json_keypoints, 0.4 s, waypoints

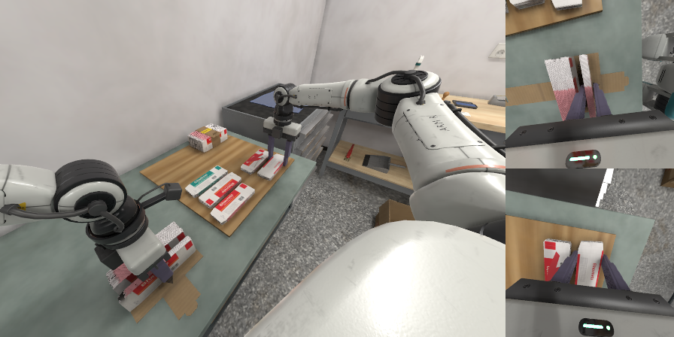R 531 -469 892, 0 0 -100, -94 -34 0, 57. L 373 26 902, 0 0 -100, -97 -26 0, 19. Base. Camera 139 -50 1313, 62 -46 -64, -59 -81 0
{"right": {"points": [531.4, -469.5, 1012.5, 567.7, -455.9, 892.5, 495.2, -482.5, 892.4]}, "left": {"points": [373.1, 25.5, 1021.7, 354.3, 20.5, 901.7, 392.0, 30.6, 901.7]}, "base": [0.0, 0.0, 0.000]}

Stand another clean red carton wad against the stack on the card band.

{"right": {"points": [541.0, -469.9, 1068.8, 580.2, -450.1, 951.1, 513.5, -482.7, 946.9]}, "left": {"points": [377.9, 27.9, 1076.0, 360.1, 24.0, 955.8, 398.0, 32.7, 956.2]}, "base": [-0.1, 0.0, 0.000]}
